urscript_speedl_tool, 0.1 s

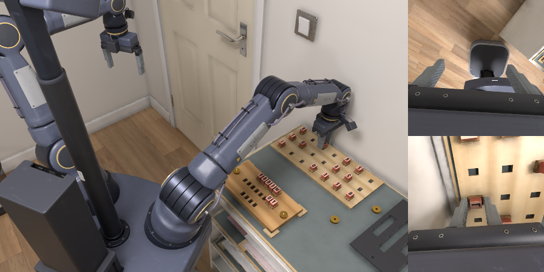R 380 944 944, 0 100 0, -81 0 -58, 29. L -293 652 1040, 0 100 0, 91 0 -41, 110. Base. Camera 984, -4 68 73, 100 5 0

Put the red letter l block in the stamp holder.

speedl(in_tool([0.000, 0.000, 0.000, 0.00, 0.00, 0.00]), a=5) # right
rq_move(255) # right
speedl(in_tool([0.000, 0.000, 0.000, 0.00, 0.00, 0.00]), a=5) # left
rq_move(0) # left
set_base([0.000, 0.000, 0.00])
